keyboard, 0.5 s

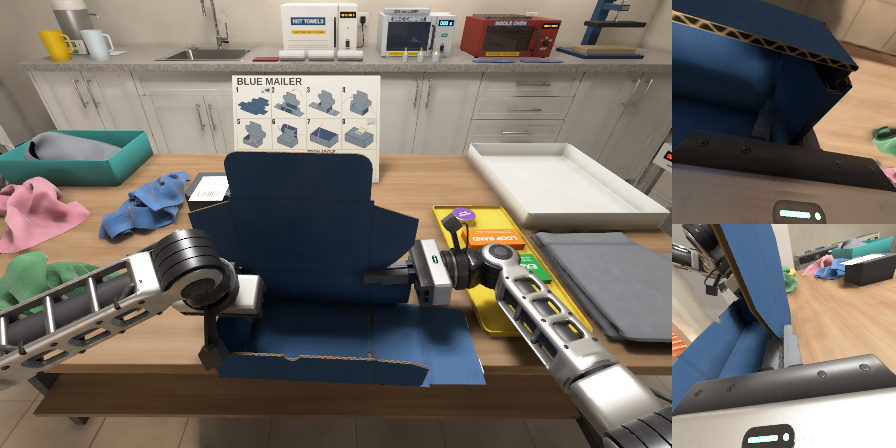R 58 394 389, -99 10 1, 1 0 100, 3. L -158 435 340, 1 92 40, -100 0 3, 26. Base. Camera 1270, 0 59 80, 100 0 0

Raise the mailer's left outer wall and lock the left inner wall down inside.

R> x3 L> a4 r9 w1 x14
